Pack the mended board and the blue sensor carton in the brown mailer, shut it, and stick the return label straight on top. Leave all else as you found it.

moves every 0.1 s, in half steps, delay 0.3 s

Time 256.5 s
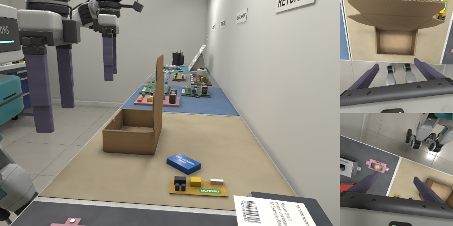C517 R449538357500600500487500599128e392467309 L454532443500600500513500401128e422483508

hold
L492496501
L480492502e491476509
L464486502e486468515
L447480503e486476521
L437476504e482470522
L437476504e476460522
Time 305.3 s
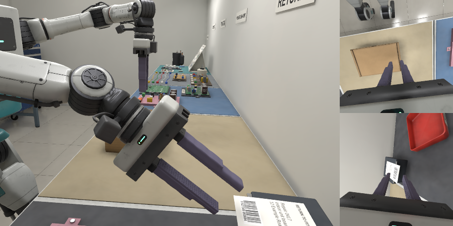C517 R525560333581558487443582509045e399504324 L477547468500600500508500600027e428483525

R512502499
hold
R500500498
R500500498500500500460
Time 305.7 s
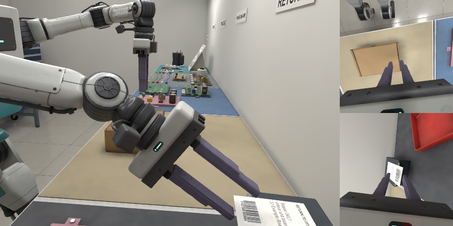C517 R531562332581557488444582509045e403506329 L477547468500600500508500600027e428483525

R500500500500500500460
R500500502500500500460
R500500500
R500500500500500500461
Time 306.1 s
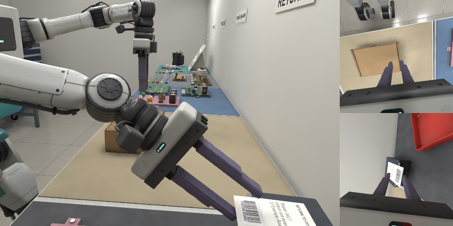C517 R531562332581557488444582508045e404507330 L477547468500600500508500600027e428483525

hold
hold
hold
R496502500
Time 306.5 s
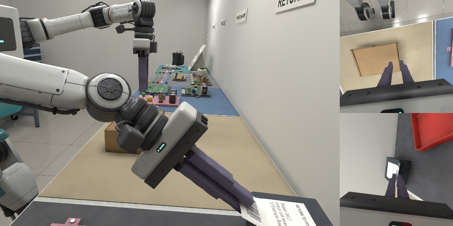C517 R531562332581557488444582509001e404507330 L477547468500600500508500600027e428483525

R496492500
R494476501e497478494
R490458501
R490446501
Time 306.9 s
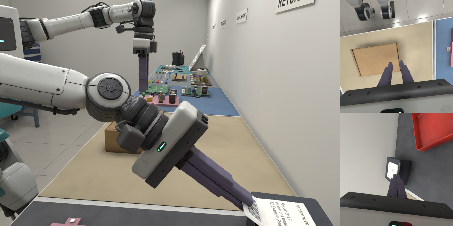C517 R531561332582556488444583509000e404507330 L477547468500600500508500600027e428483525

R492432501
R492422501
R492430501
R494450501
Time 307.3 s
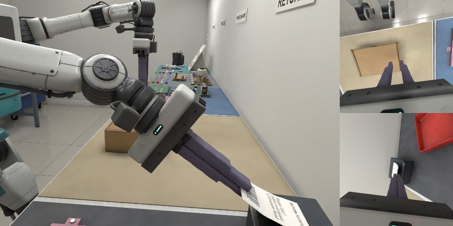C517 R530553332581557488444582509000e402501328 L477547468500600500508500600027e428483525

R498476500
R500494500
R500500500
hold
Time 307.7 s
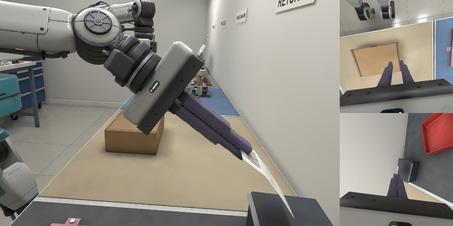C517 R528539332581557488444582509000e400495325 L477547468500600500508500600027e428483525

R500498502
R495488512500494500500
R487478525500486500500
R475474550500476500500e480480480
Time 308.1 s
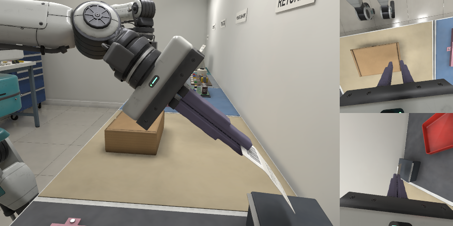C517 R528538332581557488444582509000e400495325 L477547468500600500508500600027e428483525

R464474575500466500500e473486473
R454478598500458500500e471494471
R449484609502454502500
R444488615502452502500
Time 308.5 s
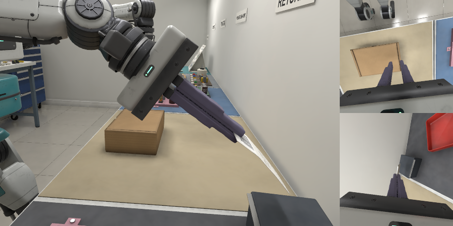C517 R525534338582557496443582503000e397492323 L477547468500600500508500600027e428483525

R442490615500450500500
R442490615500450500500
R442490615500452500500
R440490615502452502500
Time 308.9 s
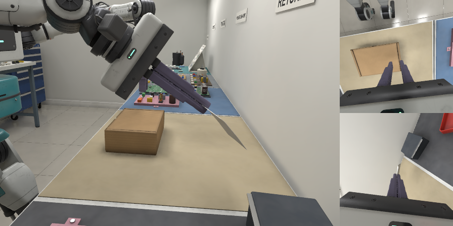C517 R514530361579557523445582484000e392492317 L477547468500600499508501600027e428483525

R440490615502452502500
R440496615500450500500
R442506613500450500500
R447520611502452500500
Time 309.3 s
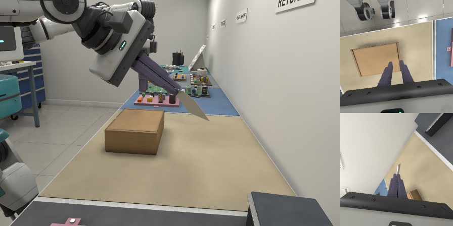C517 R502528385566557549454582466000e392495317 L477547468500600499508501600027e428483525

R449532609502452500500
R451540606500454500500
R456544602500454500500
R459542592500458500500
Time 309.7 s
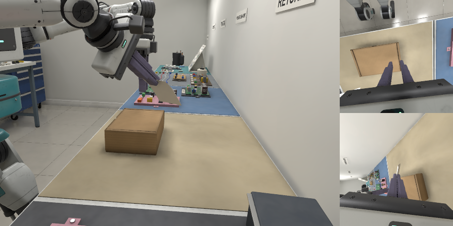C517 R489529410544557569469582452000e398500322 L477547468500600500508500600027e428483525

R464536579500466500500
R474526558500476500500
R484518537500484500500
R492510517500492500500
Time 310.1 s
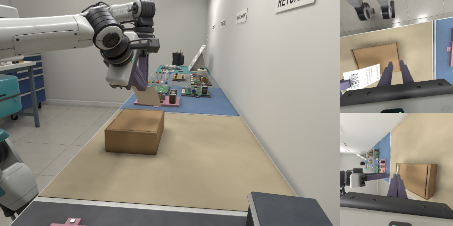C517 R479538432517557580487582444000e407508335 L477547468500600500508500600027e428483525

hold
hold
hold
hold
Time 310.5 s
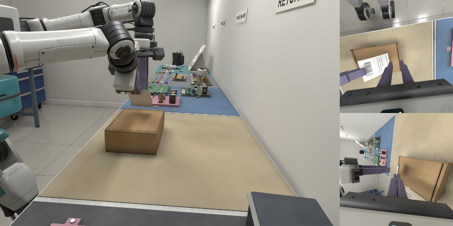C517 R475542442506557582495582443000e410511342 L477547468500600500508500600027e428483525

hold
R502498498
hold
R502500500
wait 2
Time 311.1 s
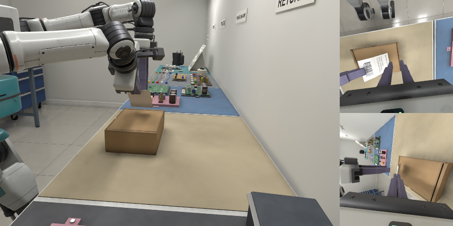C517 R475542441507557582495582443000e410511342 L477547468500600500508500600027e428483525

R498510500
R498520500
R498528500500498498500
R498532500 L500502498
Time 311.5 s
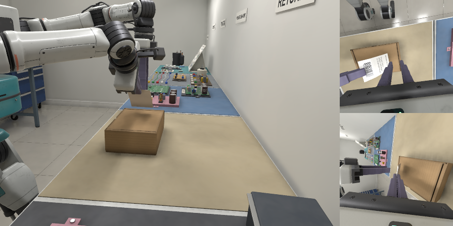C517 R476542441507557582495582443000e410511342 L477547468500600500508500600027e428483525

R499532494 L499510486
R499528488 L497520472
R498526484 L496530459
R498526484 L495536451498500500500
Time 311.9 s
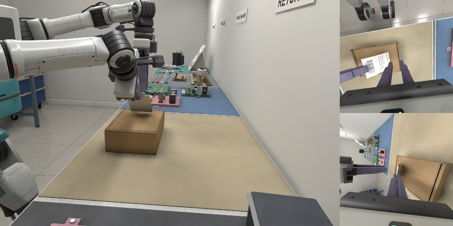C517 R475547441506557582496582443000e410514342 L477547468500600499508501600027e428483525

R500526484 L495538447
R499528486 L495536449
R499528488 L496536455
R499528490 L497534466498500500500
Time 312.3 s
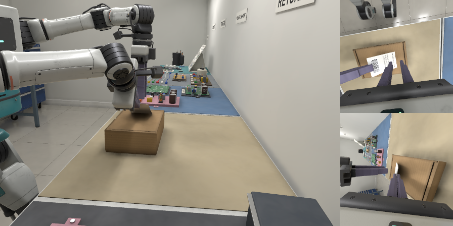C517 R475553438506557582496582443000e409517340 L476553460500600499508501600027e431485520

R499528492 L498532480
R499524494 L501526492
R500516496 L500524498
R500506498500500500513 L500520500
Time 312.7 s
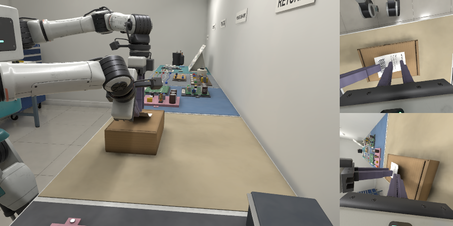C517 R474559436506557582496582443000e407521339 L476561450500600499508501600027e434489513

R500502498 L500512502
R500496498
hold
hold
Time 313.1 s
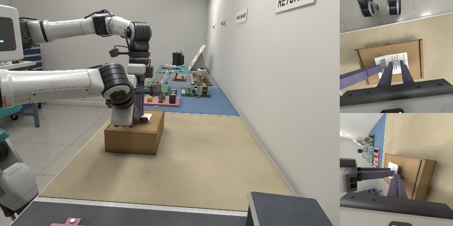C517 R474562435507557582496582444000e407522339 L475566449500600498508502600027e434491512

hold
R500496498
R501490488 L500506502504500500500
R500482476 L502506502508500501500
